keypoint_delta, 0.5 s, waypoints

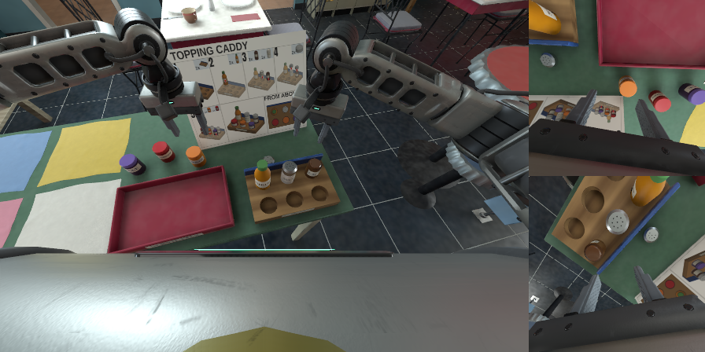R 120 368 324, 1 100 -1, -93 1 38, 56. L -195 353 325, 0 100 0, -100 0 -6, 66. Base. Head 0 62. Camera 531, 0 88 47, 100 0 0

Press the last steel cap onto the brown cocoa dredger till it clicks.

R407512510490501488505498515 L378505530500501473498501526 B500500500
